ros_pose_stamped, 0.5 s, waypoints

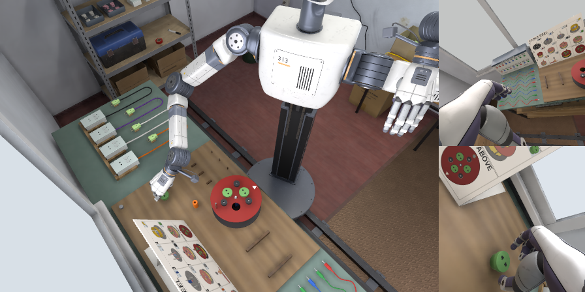R 550 -379 60, -6 -30 -95, 98 -17 -1, 35, tips 15 12 124, 15 81 125, 7 43 74, -10 40 66, -21 39 59. L 250 300 569, 0 0 -100, -100 0 0, 96, tips 15 12 123, 21 -106 124, 4 -106 125, -13 -107 122, -28 -104 102. Base. Camera 908 164 1177, -49 -32 -81, -46 89 -7
right_pose: {position: {x: 0.5500, y: -0.3788, z: 0.0604}, orientation: {x: 0.756, y: 0.635, z: -0.123, w: 0.098}}
right_gripper: {position: 0.0347}
right_thumb: {thumb_x: 0.0146, thumb_y: 0.0124, thumb_z: 0.1240}
right_index: {index_x: 0.0153, index_y: 0.0811, index_z: 0.1255}
right_middle: {middle_x: 0.0066, middle_y: 0.0431, middle_z: 0.0743}
right_ring: {ring_x: -0.0099, ring_y: 0.0402, ring_z: 0.0661}
right_little: {little_x: -0.0211, little_y: 0.0394, little_z: 0.0591}
left_pose: {position: {x: 0.2496, y: 0.2998, z: 0.5686}, orientation: {x: 0.707, y: -0.707, z: 0.000, w: 0.000}}
left_gripper: {position: 0.0960}
left_thumb: {thumb_x: 0.0151, thumb_y: 0.0120, thumb_z: 0.1231}
left_index: {index_x: 0.0211, index_y: -0.1057, index_z: 0.1242}
left_middle: {middle_x: 0.0040, middle_y: -0.1062, middle_z: 0.1253}
left_ring: {ring_x: -0.0125, ring_y: -0.1069, ring_z: 0.1215}
left_little: {little_x: -0.0281, little_y: -0.1044, little_z: 0.1022}
base: {forward: 0.0000, left: 0.0000, turn_left: 0.000}

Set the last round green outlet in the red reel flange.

right_pose: {position: {x: 0.5492, y: -0.3799, z: 0.0656}, orientation: {x: 0.720, y: 0.694, z: 0.001, w: 0.001}}
right_gripper: {position: 0.0349}
right_thumb: {thumb_x: 0.0148, thumb_y: 0.0125, thumb_z: 0.1240}
right_middle: {middle_x: 0.0066, middle_y: 0.0431, middle_z: 0.0745}
right_ring: {ring_x: -0.0100, ring_y: 0.0404, ring_z: 0.0653}
right_little: {little_x: -0.0207, little_y: 0.0393, little_z: 0.0592}
left_pose: {position: {x: 0.2497, y: 0.3002, z: 0.5683}, orientation: {x: 0.707, y: -0.707, z: 0.000, w: 0.000}}
